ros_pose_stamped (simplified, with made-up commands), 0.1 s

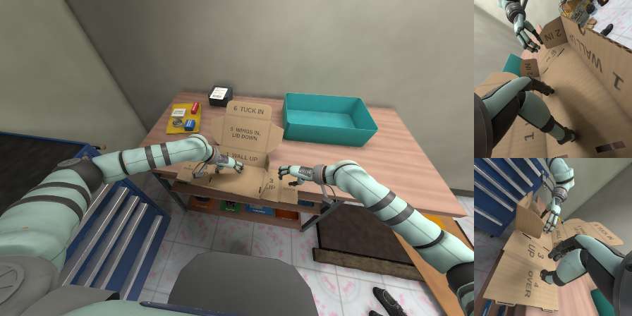R 445 -137 843, 12 24 -96, 44 86 27, 29, tips 13 22 103, 17 61 105, 4 65 105. L 483 88 813, 17 0 -98, -14 99 -3, 81, tips 13 8 102, 17 -83 106, 3 -90 105. Base. Head 6 46. Camera 132 9 1369, 60 8 -79, 11 -99 -1
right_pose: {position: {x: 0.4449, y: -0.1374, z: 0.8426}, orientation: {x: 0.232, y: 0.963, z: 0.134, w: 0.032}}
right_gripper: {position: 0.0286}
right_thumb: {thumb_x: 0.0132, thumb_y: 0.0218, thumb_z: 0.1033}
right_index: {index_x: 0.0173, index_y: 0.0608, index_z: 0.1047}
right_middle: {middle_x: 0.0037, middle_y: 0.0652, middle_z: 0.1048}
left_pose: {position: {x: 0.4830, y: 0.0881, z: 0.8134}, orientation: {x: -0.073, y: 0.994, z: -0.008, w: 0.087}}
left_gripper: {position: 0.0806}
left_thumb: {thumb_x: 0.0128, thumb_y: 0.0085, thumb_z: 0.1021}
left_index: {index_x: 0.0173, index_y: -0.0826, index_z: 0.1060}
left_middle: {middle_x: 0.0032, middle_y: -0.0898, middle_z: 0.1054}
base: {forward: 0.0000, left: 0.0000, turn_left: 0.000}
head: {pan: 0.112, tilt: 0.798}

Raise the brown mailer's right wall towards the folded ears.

right_pose: {position: {x: 0.4062, y: -0.1784, z: 0.8270}, orientation: {x: 0.222, y: 0.947, z: 0.228, w: 0.051}}
right_gripper: {position: 0.0436}
right_thumb: {thumb_x: 0.0130, thumb_y: 0.0109, thumb_z: 0.1042}
right_index: {index_x: 0.0172, index_y: 0.0678, index_z: 0.1053}
right_middle: {middle_x: 0.0037, middle_y: 0.0675, middle_z: 0.1052}
left_pose: {position: {x: 0.4824, y: 0.0883, z: 0.8044}, orientation: {x: -0.073, y: 0.994, z: -0.002, w: 0.087}}
left_gripper: {position: 0.0672}
left_thumb: {thumb_x: 0.0165, thumb_y: 0.0067, thumb_z: 0.1029}
left_index: {index_x: 0.0184, index_y: -0.0757, index_z: 0.1073}
left_middle: {middle_x: 0.0036, middle_y: -0.0890, middle_z: 0.1059}
head: {pan: 0.111, tilt: 0.798}
